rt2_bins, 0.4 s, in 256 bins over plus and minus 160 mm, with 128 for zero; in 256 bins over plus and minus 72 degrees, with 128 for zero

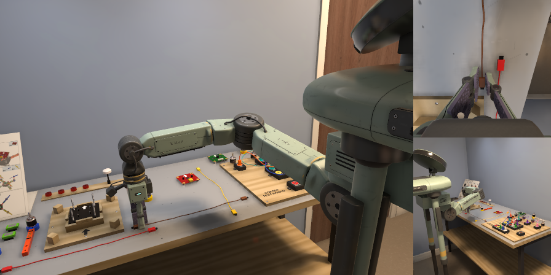R 620 433 18, 0 0 -100, -100 2 0, 12. Base. Camera -172 513 539, 88 -35 -31, -39 -92 -5

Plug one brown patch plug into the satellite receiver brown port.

0 128 124 173 129 126 128 234 128 128 128
